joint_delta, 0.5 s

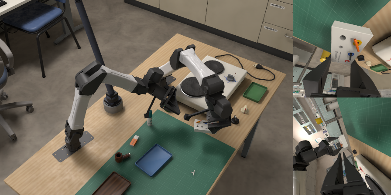R joints 72 21 109 -11 138 -57, 351 99 139, 89 32 -33, -37 7 -93, 7. L joints 19 41 53 76 110 53, 501 174 98, 27 27 -92, -59 80 6, 56. Camera 966 -694 1212, -51 50 -70, 71 71 -2

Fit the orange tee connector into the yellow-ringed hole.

R491321552809424787521 L568449602388449342490
